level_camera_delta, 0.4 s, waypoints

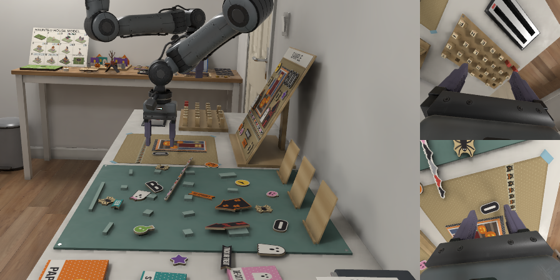R -134 372 1206, 0 100 0, -100 0 0, 60. L -60 222 1648, 0 100 0, -53 0 85, 94. Base. Camera 1214, 1 29 96, 100 -4 0

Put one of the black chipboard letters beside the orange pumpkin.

R501530500 L500500500 B500500500
